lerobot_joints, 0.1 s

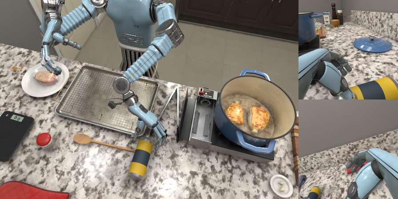R joints 67 47 -3 116 57 -87 88, 585 -78 307, 11 83 -55, 99 -14 -1, 108, tips 16 23 126, 25 155 127, 7 155 127, -11 156 122, -28 156 103. L joints 113 46 -114 67 68 -77 150, 752 281 102, 57 -12 -81, -11 -99 7, 90, tips 16 -35 127, 25 -142 128, 6 -142 128, -11 -143 122, -28 -146 106. Torso joints 327. Camera 1028 371 880, -51 -14 -85, -27 96 1
{"right_j1.pos": 67.0, "right_j2.pos": 47.0, "right_j3.pos": -3.1, "right_j4.pos": 115.7, "right_j5.pos": 57.3, "right_j6.pos": -87.4, "right_j7.pos": 87.6, "right_grip.pos": 100, "right_thumb_x.pos": 16.1, "right_thumb_y.pos": 22.8, "right_thumb_z.pos": 126.3, "right_index_x.pos": 24.9, "right_index_y.pos": 155.3, "right_index_z.pos": 127.3, "right_middle_x.pos": 6.5, "right_middle_y.pos": 155.1, "right_middle_z.pos": 127.3, "right_ring_x.pos": -11.4, "right_ring_y.pos": 155.8, "right_ring_z.pos": 122.5, "right_little_x.pos": -28.0, "right_little_y.pos": 155.9, "right_little_z.pos": 103.0, "left_j1.pos": 113.1, "left_j2.pos": 46.0, "left_j3.pos": -113.8, "left_j4.pos": 67.2, "left_j5.pos": 67.5, "left_j6.pos": -76.8, "left_j7.pos": 150.4, "left_grip.pos": 84, "left_thumb_x.pos": 16.0, "left_thumb_y.pos": -35.4, "left_thumb_z.pos": 126.8, "left_index_x.pos": 25.2, "left_index_y.pos": -142.3, "left_index_z.pos": 127.5, "left_middle_x.pos": 6.5, "left_middle_y.pos": -142.2, "left_middle_z.pos": 127.5, "left_ring_x.pos": -11.3, "left_ring_y.pos": -143.1, "left_ring_z.pos": 122.5, "left_little_x.pos": -27.7, "left_little_y.pos": -145.7, "left_little_z.pos": 105.8, "t1.pos": 326.8}

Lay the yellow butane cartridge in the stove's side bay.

{"right_j1.pos": 67.0, "right_j2.pos": 47.0, "right_j3.pos": -3.1, "right_j4.pos": 115.6, "right_j5.pos": 57.3, "right_j6.pos": -87.3, "right_j7.pos": 87.6, "right_grip.pos": 100, "right_thumb_x.pos": 16.1, "right_thumb_y.pos": 22.8, "right_thumb_z.pos": 126.3, "right_index_x.pos": 24.9, "right_index_y.pos": 155.3, "right_index_z.pos": 127.3, "right_middle_x.pos": 6.6, "right_middle_y.pos": 155.1, "right_middle_z.pos": 127.3, "right_ring_x.pos": -11.4, "right_ring_y.pos": 155.8, "right_ring_z.pos": 122.5, "right_little_x.pos": -28.0, "right_little_y.pos": 155.9, "right_little_z.pos": 103.0, "left_j1.pos": 111.5, "left_j2.pos": 44.4, "left_j3.pos": -113.5, "left_j4.pos": 64.0, "left_j5.pos": 67.3, "left_j6.pos": -75.7, "left_j7.pos": 149.5, "left_grip.pos": 84, "left_thumb_x.pos": 16.2, "left_thumb_y.pos": -35.7, "left_thumb_z.pos": 127.4, "left_index_x.pos": 25.3, "left_index_y.pos": -142.6, "left_index_z.pos": 127.5, "left_middle_x.pos": 6.4, "left_middle_y.pos": -142.6, "left_middle_z.pos": 127.4, "left_ring_x.pos": -11.3, "left_ring_y.pos": -142.9, "left_ring_z.pos": 122.5, "left_little_x.pos": -28.0, "left_little_y.pos": -146.6, "left_little_z.pos": 106.2, "t1.pos": 326.8}
